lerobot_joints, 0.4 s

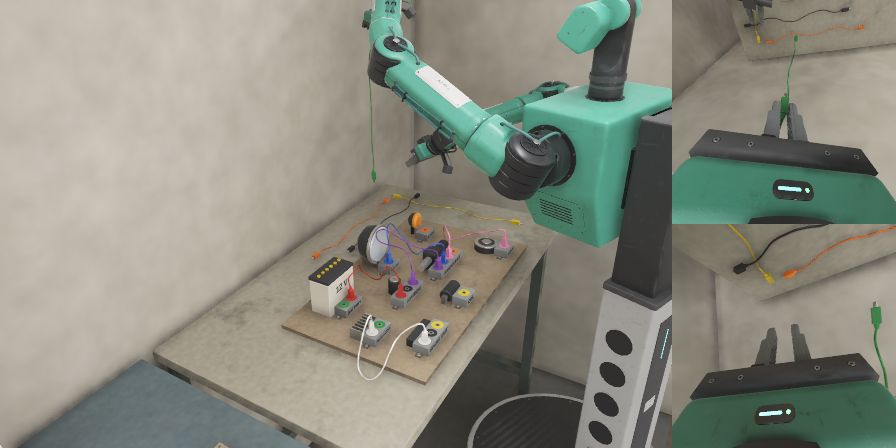R joints 81 25 -96 100 -150 73 -94, 710 -41 1026, 77 3 -64, -4 100 0, 22. L joints 116 9 -84 49 93 -103 42, 741 76 1402, 26 1 -97, -3 100 0, 11. Torso joints 712. Base. Camera -612 1212 1740, 73 -51 -46, -60 -80 -6
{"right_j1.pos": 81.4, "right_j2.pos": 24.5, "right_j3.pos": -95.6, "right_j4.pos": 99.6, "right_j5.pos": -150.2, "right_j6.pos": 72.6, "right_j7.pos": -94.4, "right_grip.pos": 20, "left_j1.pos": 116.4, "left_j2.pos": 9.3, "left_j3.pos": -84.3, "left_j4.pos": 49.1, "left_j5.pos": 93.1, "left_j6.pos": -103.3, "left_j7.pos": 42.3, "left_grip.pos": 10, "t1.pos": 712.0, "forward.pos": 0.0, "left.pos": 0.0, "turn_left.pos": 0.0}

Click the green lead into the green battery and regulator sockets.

{"right_j1.pos": 81.4, "right_j2.pos": 24.5, "right_j3.pos": -95.6, "right_j4.pos": 99.6, "right_j5.pos": -150.2, "right_j6.pos": 72.6, "right_j7.pos": -94.4, "right_grip.pos": 20, "left_j1.pos": 116.5, "left_j2.pos": 9.2, "left_j3.pos": -84.3, "left_j4.pos": 49.1, "left_j5.pos": 93.1, "left_j6.pos": -103.3, "left_j7.pos": 42.3, "left_grip.pos": 0, "t1.pos": 712.0, "forward.pos": -0.1, "left.pos": 0.0, "turn_left.pos": 0.0}
